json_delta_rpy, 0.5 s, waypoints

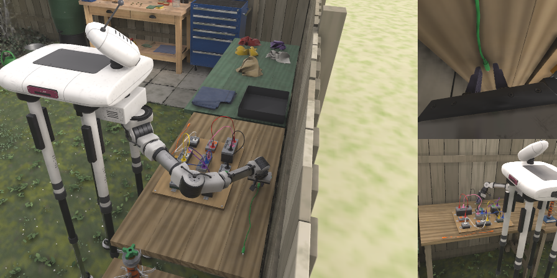R 791 198 826, -1 45 -89, -100 -2 0, 25. Base. Camera 868 -1113 1984, -21 79 -57, 96 29 4

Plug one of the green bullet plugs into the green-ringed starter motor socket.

{"arm": {"position": {"x": 0.6, "y": -0.3, "z": -9.8}, "rotation": {"roll": -0.3, "pitch": -0.4, "yaw": 0.0}, "grip": 0.03}, "base": {"forward": 0.1, "left": 0.0, "turn_left": 0.0}}
